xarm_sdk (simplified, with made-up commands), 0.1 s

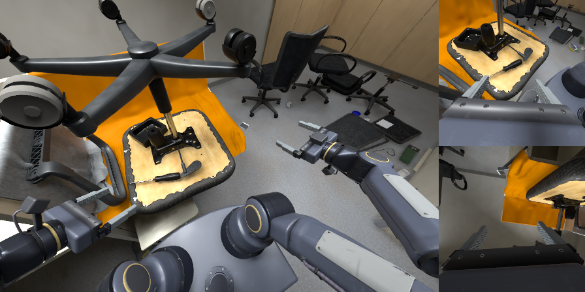R 240 -421 250, 95 13 -30, -20 96 -22, 110. L 270 172 231, 49 -62 -61, -79 -62 0, 100. Base. Head -26 53. Camera 36 -33 650, 54 -26 -80, -44 -90 0
right.set_servo_cartesian([240.0, -421.1, 250.1, -144.1, 68.2, -134.5])
right.set_gripper_position(850)
left.set_servo_cartesian([269.5, 171.8, 230.8, -179.9, -52.1, -51.9])
left.set_gripper_position(773)
base.move(0.0, 0.0, 0.0)
head.move(-25.8, 53.3)

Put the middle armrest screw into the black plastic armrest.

right.set_servo_cartesian([278.7, -357.1, 256.9, -153.9, 66.1, -133.3])
left.set_servo_cartesian([269.7, 171.9, 230.6, -180.0, -52.1, -51.9])
